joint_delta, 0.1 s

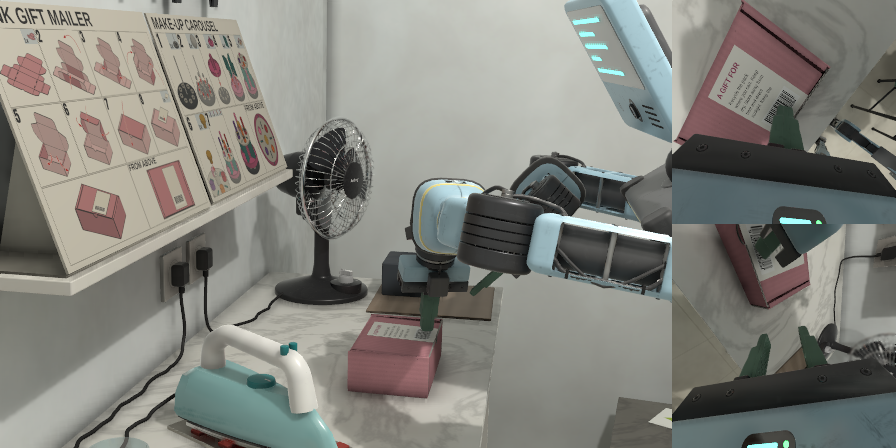R joints 128 47 -88 141 52 -101 4, 479 -193 144, 67 -13 -73, 73 -2 68, 40. L joints 134 4 -99 82 98 -68 7, 537 -93 89, 10 -24 -97, -94 -34 -2, 0. Torso joints 288. Base. Camera 388 1389 558, 20 -96 -20, -98 -21 1

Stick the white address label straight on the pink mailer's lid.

R506498505500508496499500 L540552515548520480533500 T496 B500500500
